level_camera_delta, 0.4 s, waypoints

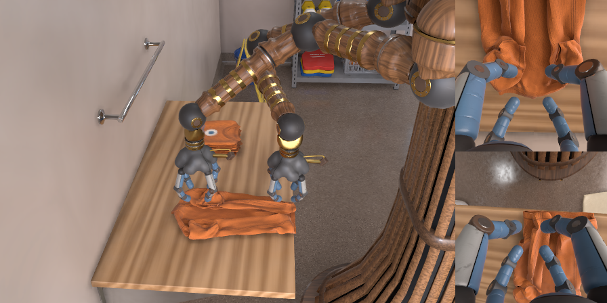R 166 1003 1191, 1 99 14, -76 10 -64, 50, tips 0 -35 179, 35 0 179, 0 35 179, -35 0 179. L -124 977 1176, 0 100 0, 65 0 -76, 70, tips 0 45 179, 44 0 179, 0 -45 179, -45 0 179. Base. Camera 1080, -2 57 82, 100 3 0

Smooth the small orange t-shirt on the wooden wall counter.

R500492500500500500500t500500500i500500500m500500500r500500500 L500497500500500500501t500500500i500500500m500500500r500500500 B500500500
